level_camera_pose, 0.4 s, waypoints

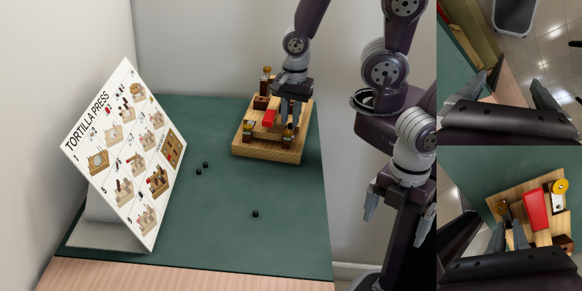R 188 641 1077, 0 100 0, -90 0 43, 20. L 342 647 676, 0 100 0, 73 0 -68, 94. Base. Camera 1602, 0 56 83, 100 1 0
R547660519500600500410500543020 L586662419500600500573500432094 B500500500

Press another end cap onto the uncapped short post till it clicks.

R539649516500600500410500544027
